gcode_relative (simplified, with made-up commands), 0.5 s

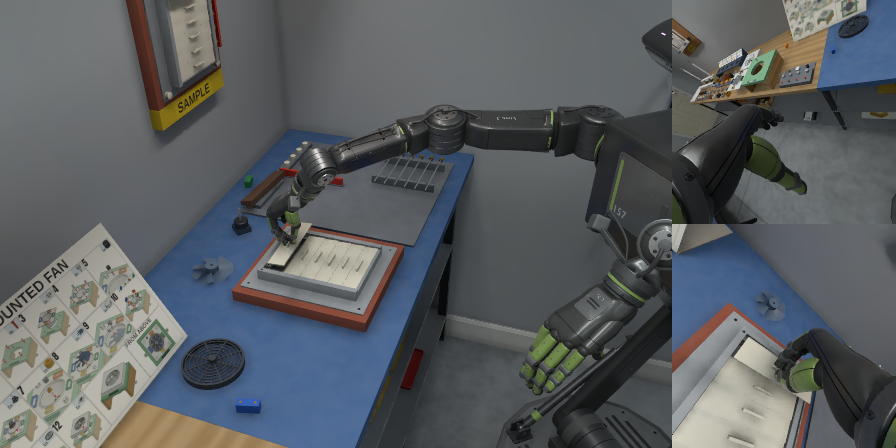R 680 -417 896, -12 1 -99, 76 -64 -10, 0, tips 15 41 124, 23 56 125, 6 55 125, -10 43 56, -22 42 51. L 441 251 1059, 0 0 -100, -100 0 0, 96, tips 15 12 123, 21 -106 124, 4 -106 125, -13 -107 122, -28 -104 102. Base. Camera 934 754 1744, -25 -79 -56, -95 32 -3

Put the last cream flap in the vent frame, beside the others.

T1 G91 G1 X-0.6 Y1.3 Z-8.8 A0.3 B-0.3 C1.1 S0.0
